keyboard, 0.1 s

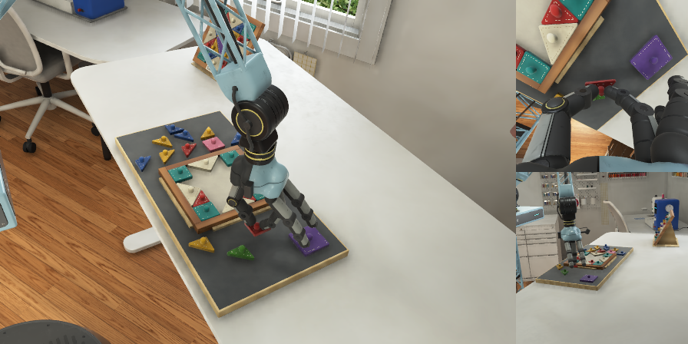R 59 727 687, 7 100 -2, 94 -7 -35, 8, tips 0 -18 176, 30 114 165, 0 14 178, -30 113 166. Base. Camera 822, 5 65 76, 100 -8 0

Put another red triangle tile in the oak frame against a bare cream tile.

> a13 r1 w18 x8
